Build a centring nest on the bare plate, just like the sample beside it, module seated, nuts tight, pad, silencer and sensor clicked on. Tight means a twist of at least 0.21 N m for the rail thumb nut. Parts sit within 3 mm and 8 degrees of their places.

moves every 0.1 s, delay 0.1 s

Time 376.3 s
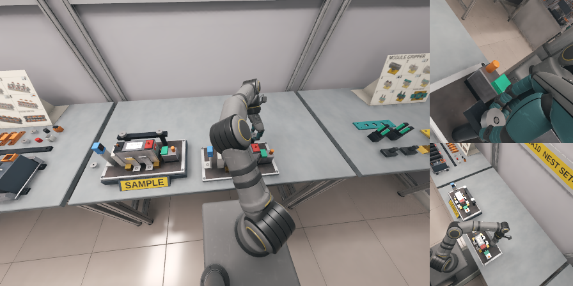C553 R547629358499600501530501405021t514515605i520550606m503548606e510570309 E494553

Rt500499500i500501500m499502500
Rt500499500i500502500m500503500
Rt500498499i500502499m500504500
R501500500t499495499i499511499m500512500
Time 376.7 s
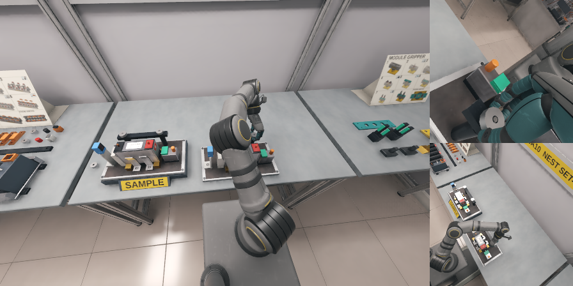C553 R547629358499600501530501405026t514513605i520552606m502551606e510570309 E494553

Rt499492499i499515499m500516499
Rt499496500i499513500m501513500
Rt499500500i499507500
Rt500504500
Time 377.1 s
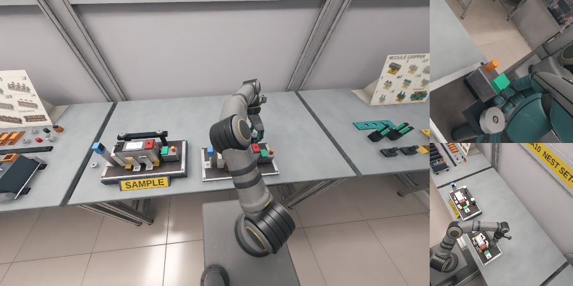C553 R547629358499600501530501405046t513507604i519566605m503566605e511570309 E494553

hold
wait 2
R500498503e504499502
R500497506500496500500
R500497506500477500500
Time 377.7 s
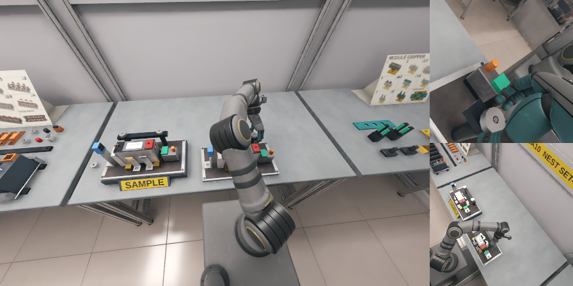C553 R547629358499600501530501405044t513511604i518567605m503567605e511570309 E494553

R500498504501455500500e488483475
R500499502501438499500e487472460
R500499501501430499500
R500499501501427499500e504461445
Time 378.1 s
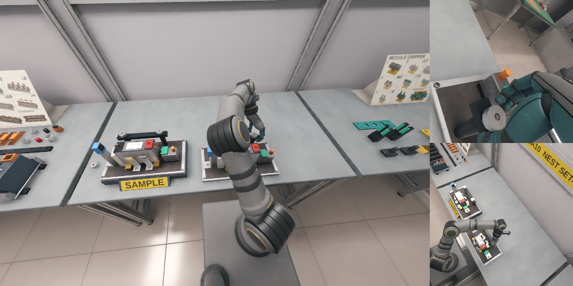C553 R547628360498600501571502430044t513511604i518567605m503567605e508563299 E494553

R500499501501427499500
R500499501501427499500e537460443
R499500501501427498500
R499501501501428499500
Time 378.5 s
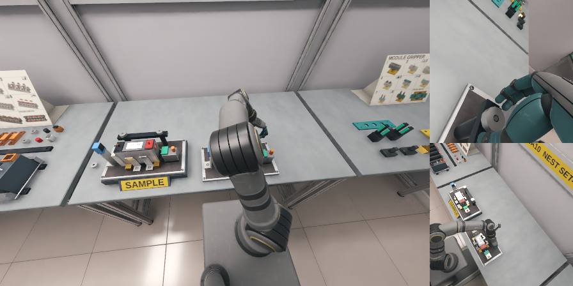C553 R548628360499600501600501504044t513511604i518567605m503567605e517550281 E494553

R497504500500429499500e609482461
R497506500500429500500e619498467
R497503501501428500500e613515470
R498499501502427500500
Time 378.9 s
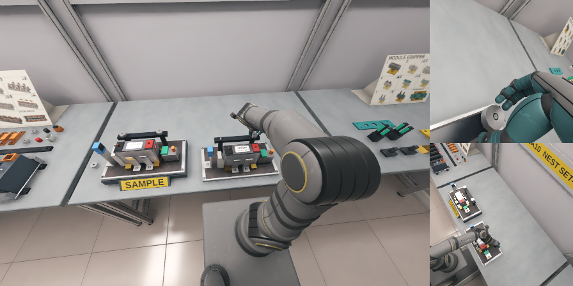C553 R547629360499600499565501576044t513511604i518567605m503567605e552546269 E494553

R499498500502428500500
R500499500502428500500
R501500501502431500500
R501502501502448500500
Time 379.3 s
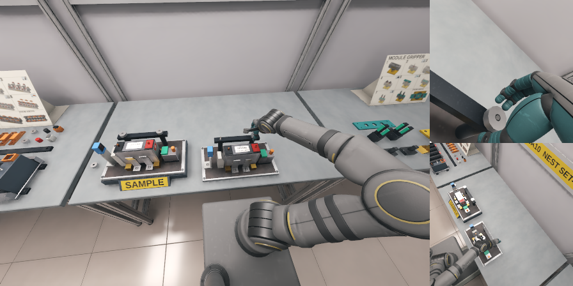C553 R546628360499600500488500599044t513511604i518567605m503567605e585566264 E494553

hold
R499501500501487500500
hold
hold
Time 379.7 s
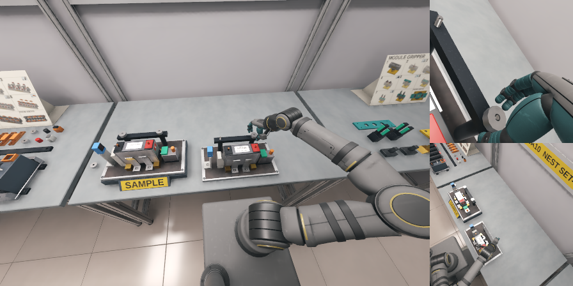C553 R546629360499600501454498589044t513511604i518567605m503567605e593576266 E494553

hold
hold
Rt500505501i500495500m500495500
hold
Rt500505500i500495500m500495500
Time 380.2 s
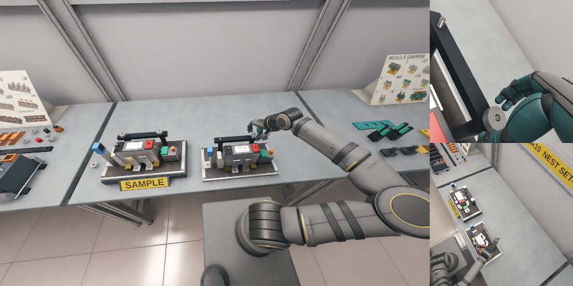C553 R546629360499600501454498589037t513514605i518564605m503564606e593576266 E494553

Rt500505500i500495500m500494500
Rt500505500i500495500m500494500
Ri500495500m500494500
Rt500505500i500494500m500494500
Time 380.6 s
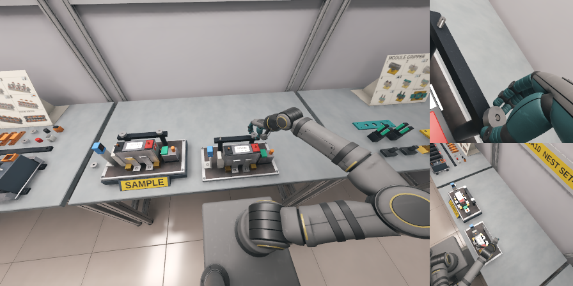C553 R546629360499600501454498589026t513519605i518558605m503557606e593576266 E494553

Rt500505500i500494500m500497500
Rt500501500i500498500
Rt500511497i499494498m500495498
Rt502522493i499487495m501492496
Rt503530488i499481493m501489495
R501500501500504500500i499482493
R501500501500511500500t503529488m500488495
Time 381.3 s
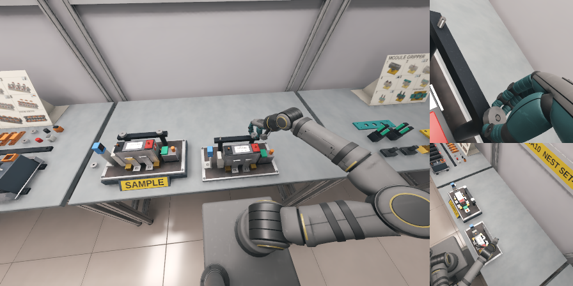C553 R546629360499600501454498589020t513522604i519554605m504555605e593576266 E494553

R500499501500518500500
R501499501499523500500m500487495e477469494
R501499502499526501500
R502499502500527501500
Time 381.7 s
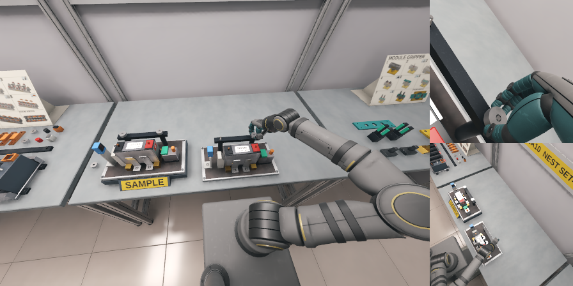C553 R546629360499600501472499596020t510522604i519554605m503556606e587567264 E494553

R502500502500523500500
R502500502500515500500t510529489
hold
Rt514529489
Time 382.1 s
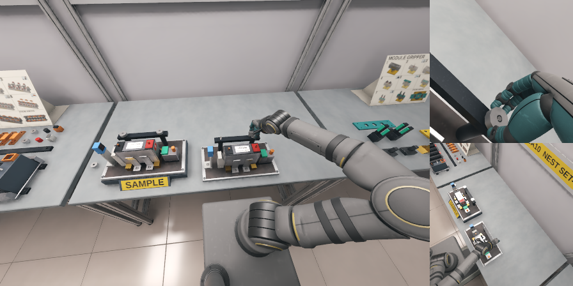C553 R546629360499600501494499600020t506522604i520552605m503556606e579560264 E494553

R503499501
Rt515530488
hold
R503499501500502500500
R504499501500509500500t516530487
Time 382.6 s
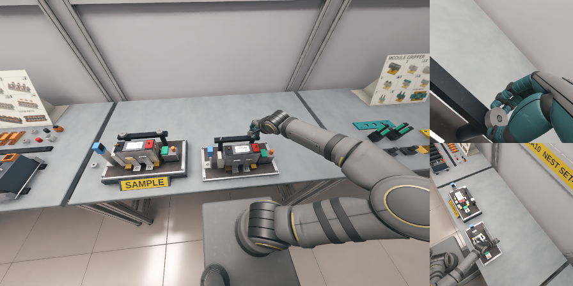C553 R546629360498600501495499600020t507522604i520552605m503556606e579560264 E494553

R505499502500515500500
R505500502500515500500
Rt516530487i497483493
hold
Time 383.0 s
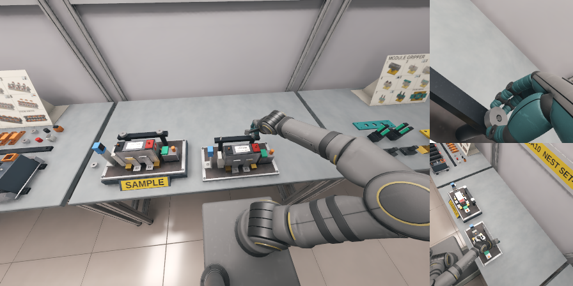C553 R547629360499600501507499600020t508522604i520553605m503555605e574555264 E494553

hold
hold
R501499501499508500500t514531487i497481492m501491496
R501499501499515500500
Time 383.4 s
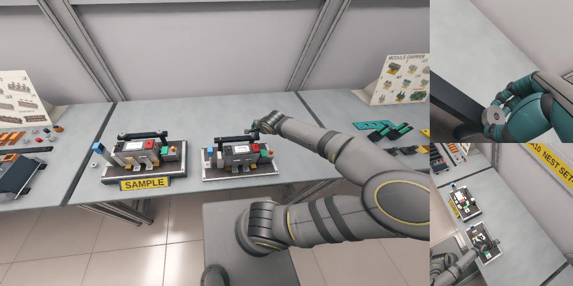C553 R547629360498600501510499600019t511522604i520554605m503553605e572555264 E494553

R501499501499521500500
R500500501500521500500
R500500501500516500500t516531486i495480491
hold
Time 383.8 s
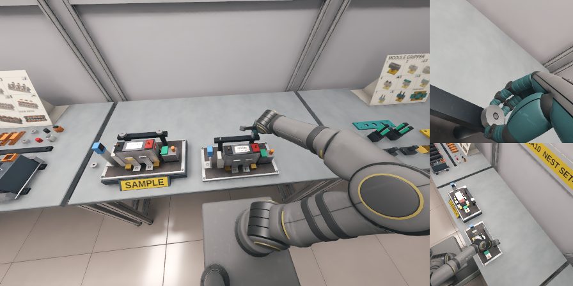C553 R547629360499600501530500595020t509522604i520554605m504554605e564550265 E494553

hold
Ri500481493m500490496
hold
hold
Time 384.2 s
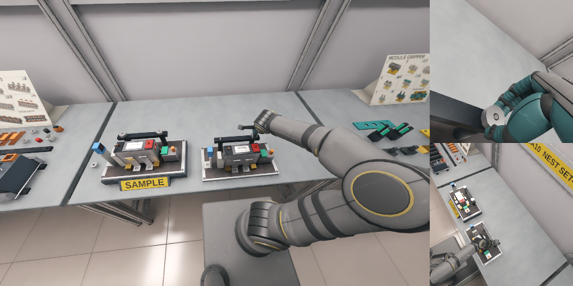C553 R547629360499600501533500595020t510521604i518555605m504553605e562550265 E494553

R499499501500509500500
R499499501500515500500i498480492m500491496
R499499501500515500500
hold
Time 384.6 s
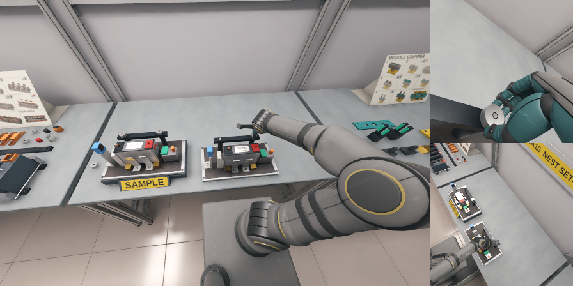C553 R547629360499600501542500591020t509521604i519555605m503553605e559548266 E494553

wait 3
Rt513524492i498484495m500494498
Rt505508498i499494498m500498499
Rt500499500i500501500m500501500
Rt501498500i500501500
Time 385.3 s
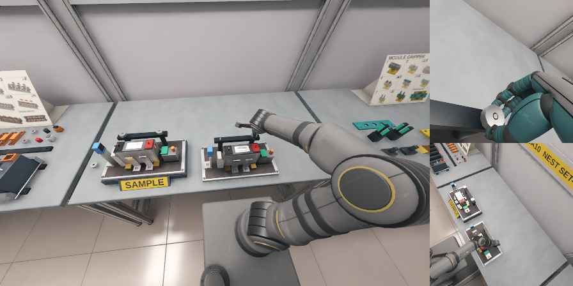C553 R547629360499600501545499589020t507521604i519555605m502553605e557548267 E494553

Rt502498500i500502500m500502500
Rt502498500i500502500m500502500
Rt503495500i499506500m500506500
R500500501t504490500i499511500m501512500
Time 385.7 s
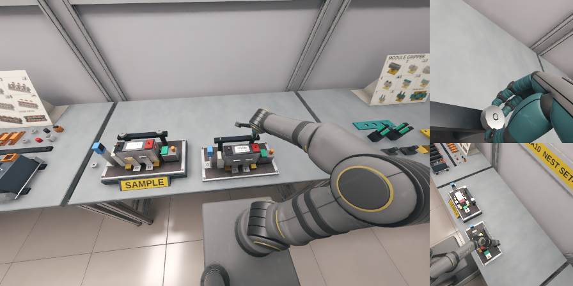C553 R547628360499600501546500589026t508518604i519558605m502556605e557548267 E494553

Rt504492500i499509500
Rt503496500
Ri499501500
Rt501501501
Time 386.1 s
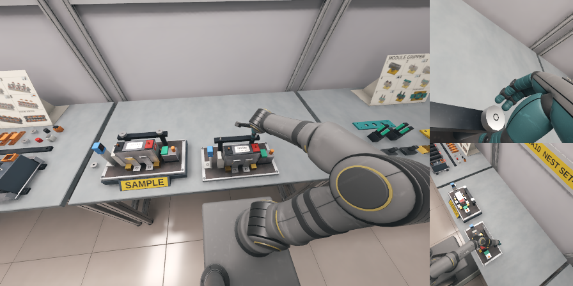C553 R547628360499600501546500589044t512511604i518567606m503567605e557548267 E494553

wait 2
Rt500505500i500495500m500495500
Rt500505500
Rt500505500i500495500m500495500
Rt500505500i500494500m500495500
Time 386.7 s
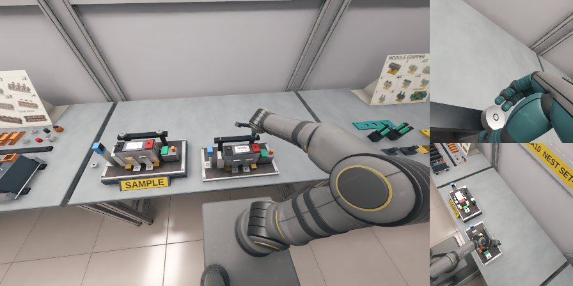C553 R547628360499600501546500589036t513515605i518563606m503563605e557548267 E494553

Rt500504500i500494500m500495500
Rt500505500i500494500m500495500
Rt500505500i500494500m500495500
Rt500500499i500498499m500495500
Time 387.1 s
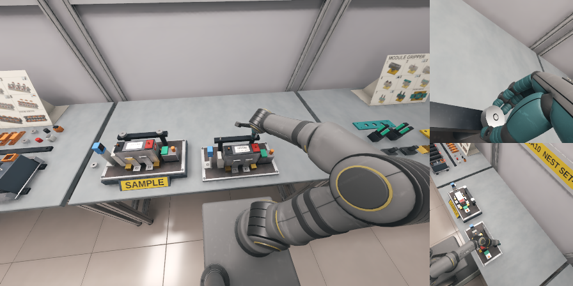C553 R547628360499600501546500589027t513518605i518557606m503558605e557548267 E494553

Ri500499499m500495500
Rt500503499i500497499m500499500
Rt501514497i500490498m500498499
Rt502523494i499485496m500495498
R500500500500504500500t502524493i499485495m500494497
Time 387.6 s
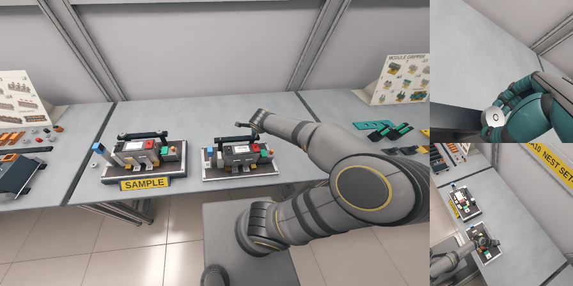C553 R547628360499600501546500589023t513519604i518556605m503555605e557548267 E494553

R501500500500512500500i499485495
R501500501500515500500
Rt503524492i499483494m501493497
Rt504527490i499482493m501492497
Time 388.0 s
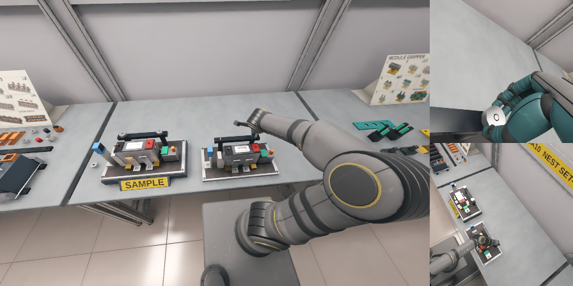C553 R547628360499600501556499583022t511520604i518555605m503555605e552546268 E494553

Rt505529490i498481493m501491497
Rt506530488i498480492m500491496
hold
R501500500499501500500t506527491i499482494m500492497
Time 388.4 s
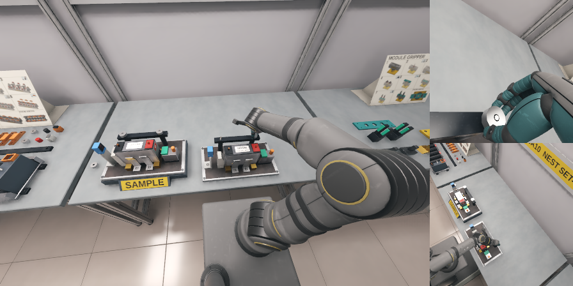C553 R547628360499600501558499581021t511520604i517555605m503554605e552546269 E494553

R501500500499506500500t505523493i499485495m500494498
R501500501499512500500t505522493m501495498
R501500501500516500500t505523493
R501500501500517500500t506526491i499483494m501494498
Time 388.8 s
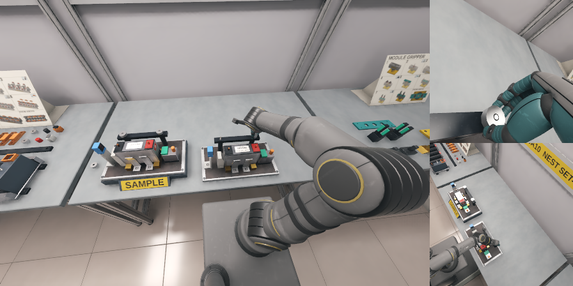C553 R547628360499600501564500577021t511521604i517555605m503554604e548546270 E494553

R501500500500512500500t507529489i499481493m500492497
R501500500500507500500t509530488i499481492
hold
hold
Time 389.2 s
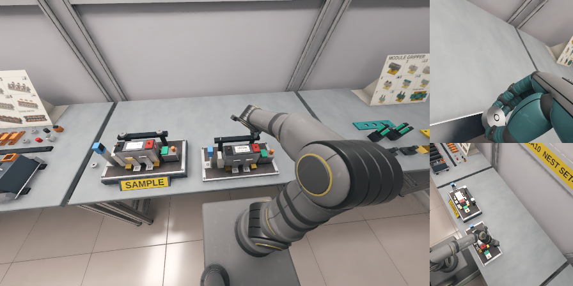C553 R547628360499600501573500568020t508521604i517554605m503554604e543545271 E494553

hold
Rt509523493i500485495m500494498
Rt503508499i500495499m500498500
Rt500499500i500501500m500501500
Rt500499500i499501500m500502500
Rt500499500i499502500m500502500
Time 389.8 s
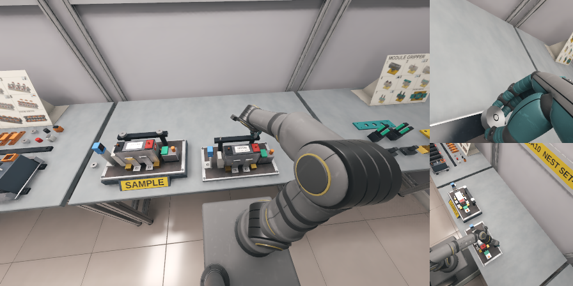C553 R547628360499600501574500568024t508519604i517556605m503554605e543545271 E494553

R500500501t500498500i500502500m500503500
Rt501495500i500506500m500506500
Rt503490499i501510499m500511500
Rt504493500i501509500
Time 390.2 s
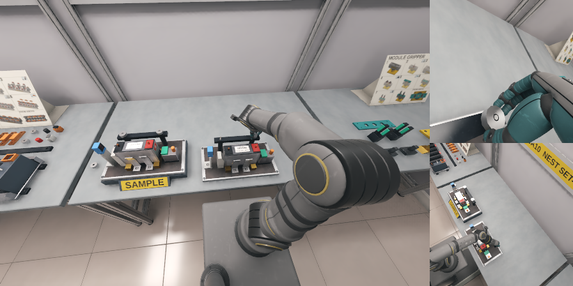C553 R547629360499600501574500567034t509514604i517561605m503561605e543545271 E494553

Rt503497500
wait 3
Rt501500500
hold
hold
R500494500t500501501
R501488500
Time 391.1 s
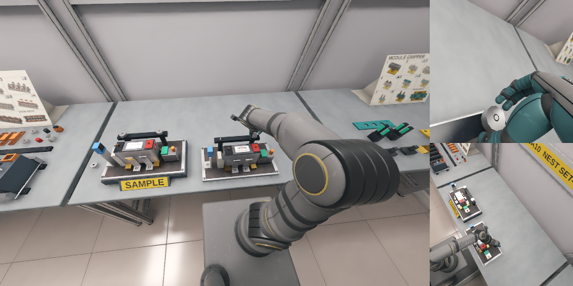C553 R547628360499600501574500567043t513511604i518567606m503567605e543545271 E494553

R501483500t500501500
R501482501
R500487501
hold
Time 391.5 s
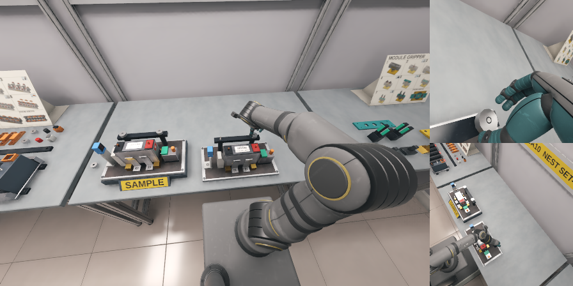C553 R547623360499600501574500567042t513512605i518567606m503567605e549546270 E494553

hold
hold
hold
B500504500
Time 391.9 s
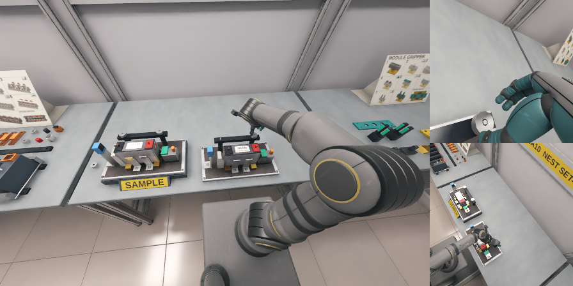C553 R547622360499600501574500567042t513512604i518567606m503567605e549546270 E494553

B500515500
B500530500
R497499500 B501544500
B501553500
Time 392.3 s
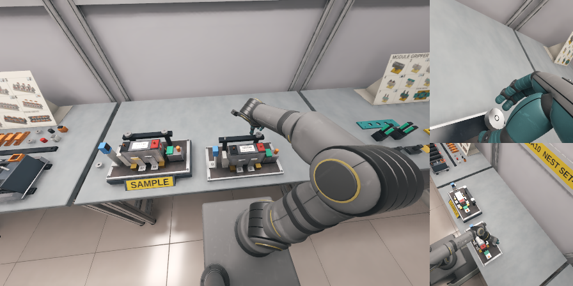C553 R547622360499600501574500568042t513512604i518567606m503567605e549546270 E494553

B501556500
B500552500
B500543500
B500530500
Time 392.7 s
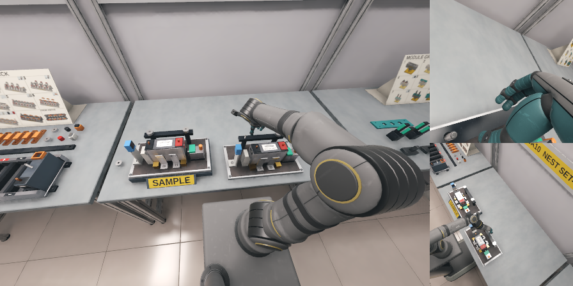C553 R548622360499600501574500567042t513512604i518567606m503567605e550546270 E494553

B501514500
hold
hold
hold
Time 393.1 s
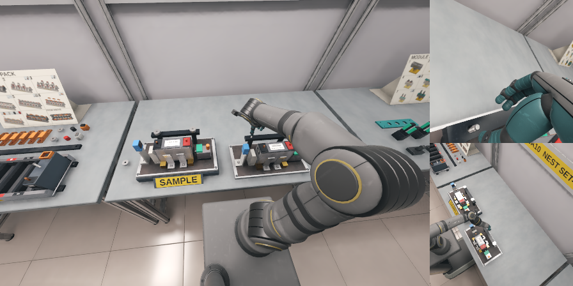C553 R547622360499600501574500567042t513512604i518567606m503567605e549546269 E494553

hold
hold
hold
R491497499500497500500
R479494497500494500500
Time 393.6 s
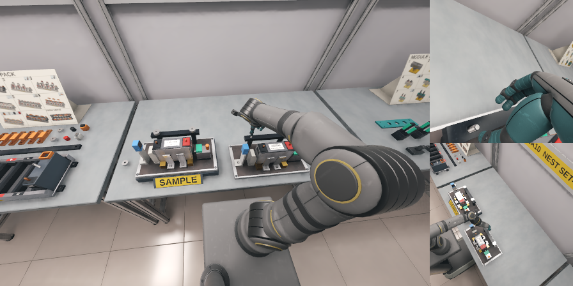C553 R547622360499600501574500568042t513512604i518567606m503567605e550546270 E494553

R463490495500490500500
R451487493500487500500
R441485491500485500500
R435484490499483500500
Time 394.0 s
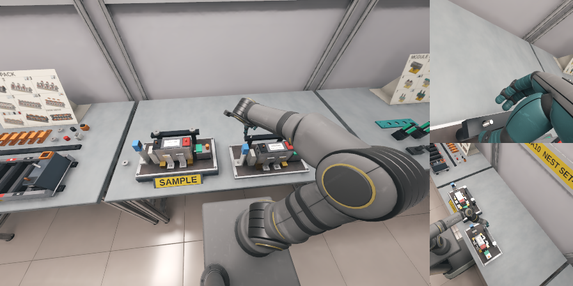C553 R535619358499600501566500575042t513512604i518567606m503567605e552547269 E494553

R432483490499482500500e490498504
R430482490500481500500
R430483490500481500500
R430483489500481501500
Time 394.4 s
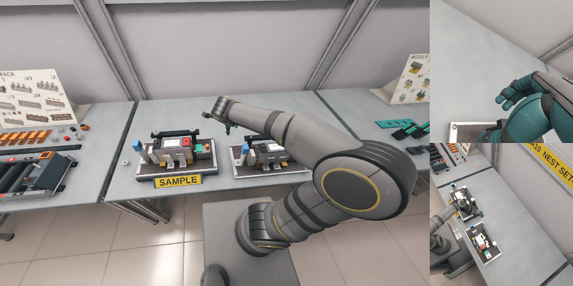C553 R513613355500600501549499587042t513512604i518567606m503567605e548546271 E494553

R430483489499481501500
R430483489499481501500
R430483490500481500500
R429485490500481500500
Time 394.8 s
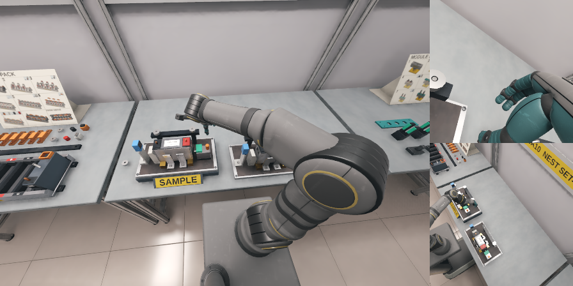C553 R489608351499600500529500596042t513512604i518567606m503567605e538545272 E494553

R429489490500481500500
R429492490500481501500
R428494489500480501500
R428495489500480501500
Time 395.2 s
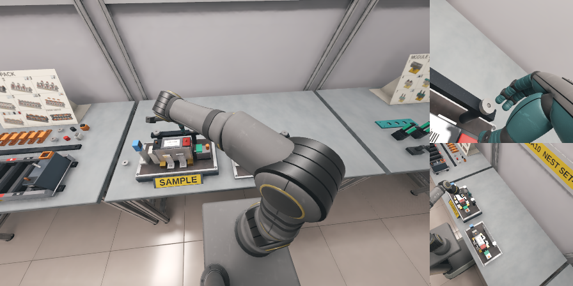C553 R466604347500600500508500600042t513512604i518567606m503567605e522546268 E494553

R428496490500480501500e448518490
R429496490500481501500e449522493
R429496491500481501500e450526496
R429496490500481500500e452530502
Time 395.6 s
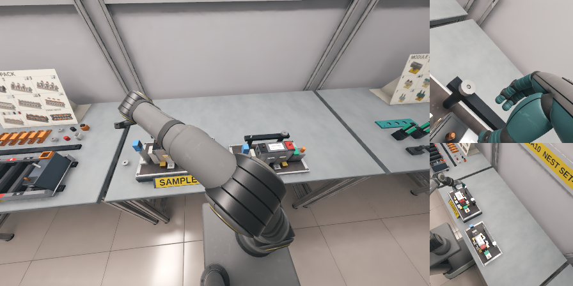C553 R442603344500600500486500599042t513512604i518567606m503567605e505553266 E494553

R429498490500480500500e454534507
R431503491500481501500e456538511
R440520492500483501500e462538511
R450539494500486501500
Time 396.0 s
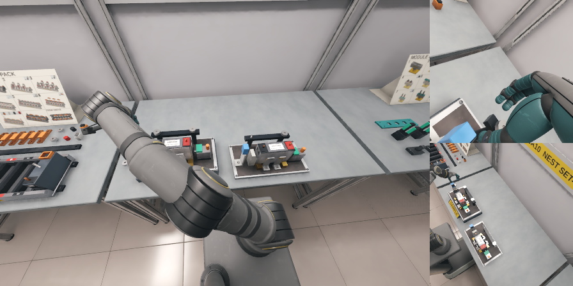C553 R418603340501600500465500594042t513512604i518567606m503567605e490565268 E494553

R459554495500488501500
R465561497500490501500
R468564497500491501500e477536503
R470565497500492501500e477540504
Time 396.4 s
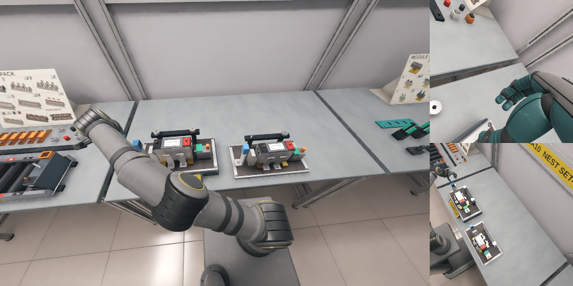C553 R404619337501600500452500587042t513512604i518567606m503567605e482576270 E494553

R471563498500493501500
R474558498500493501500
R478549499500494501500
R484538500500495501500
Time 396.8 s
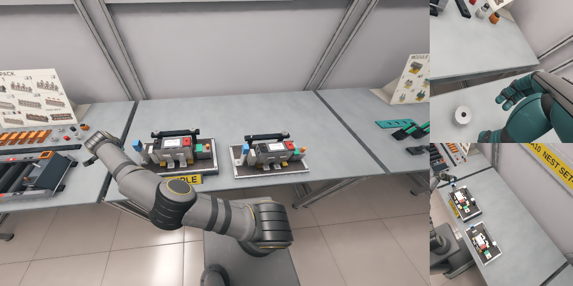C553 R394640336501600500444500583042t513512604i518567606m503567605e476589273 E494553

R490523500
R496512501
hold
hold
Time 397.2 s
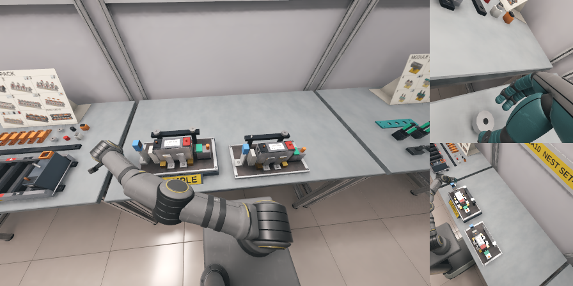C553 R390648336500600500441500581042t513512604i518567606m503567605e475594275 E494553

hold
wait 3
R501498501
hold
hold
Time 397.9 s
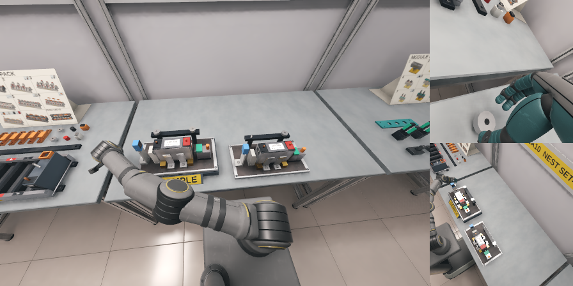C553 R390648336500600500441500581042t513512604i518567606m503567605e475594275 E494553

hold
R502505501
R503511501
R503516501
R502516500
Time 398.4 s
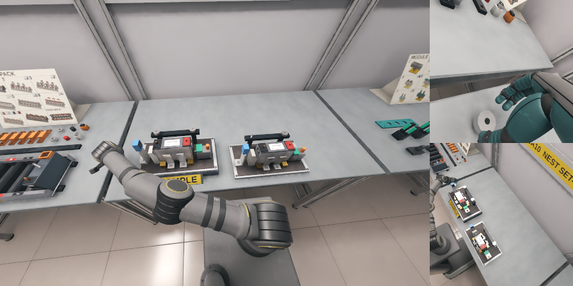C553 R390650336500600500441500581042t513512604i518567606m503567605e474594275 E494553

R501511500
R501506500
hold
hold
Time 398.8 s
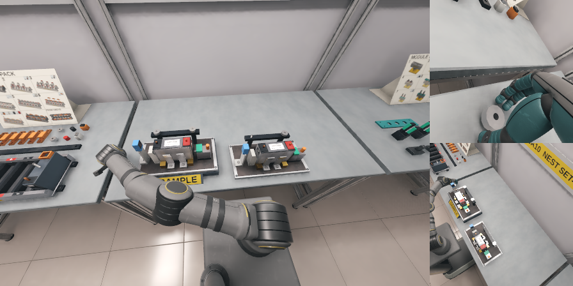C553 R391654336500600500441500581042t513512604i518567606m503567605e474595275 E494553

hold
Rt500503500i500497500m500498500
Rt500505500i500495500m500496500
Ri500495500m500496500
Rt500504500i500494500m500496500
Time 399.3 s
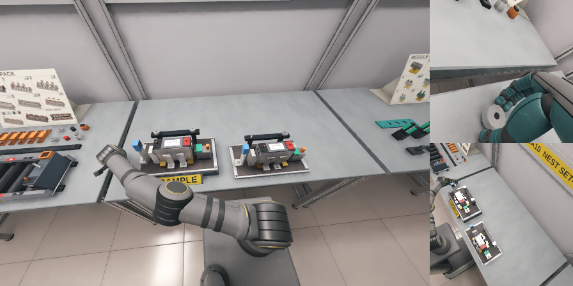C553 R391654336500600500441500581035t513516604i518563606m503564605e474595275 E494553

Rt500504500i500494500m500496501
Rt500504500i500494500m500496501
Rt500504500i500494500m500495500
Rt500504500i500498500m500494500
